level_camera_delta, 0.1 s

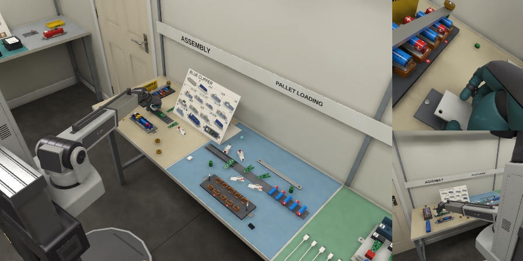R -284 1229 1675, -11 98 13, 73 -1 68, 13, tips 17 24 104, 17 72 105, 7 33 78, -8 29 70, -17 31 62. Base. Camera 2065, -1 65 76, 100 1 0

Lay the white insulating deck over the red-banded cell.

R496479488500497500487t500503499i500497499m500500498r500500499l501500500 B500500500
